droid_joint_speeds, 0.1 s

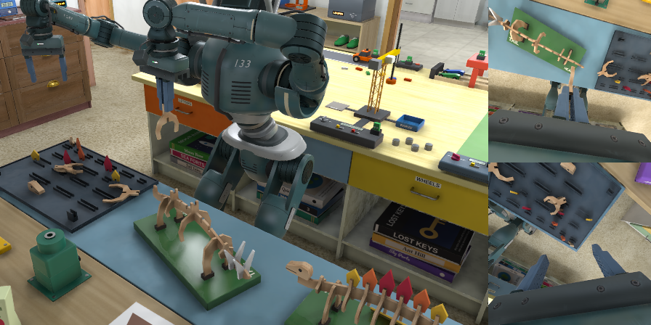R joints 121 82 -95 95 -82 116 -30, 370 -479 280, 0 2 -100, 71 -71 -1, 79. L joints 130 21 -102 89 -53 95 64, 418 60 343, 0 -1 -100, -3 -100 1, 5. Torso joints 309. Base. Camera 1121 774 745, -72 -50 -49, -58 81 3

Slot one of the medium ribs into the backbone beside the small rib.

[-0.01, 0.01, 0.00, 0.02, -0.03, 0.00, 0.01, 0.29, -0.27, 0.24, -0.10, 0.24, -0.30, -0.18, -0.40, 1.00, 0.000, 0.000, 0.000, 0.00]
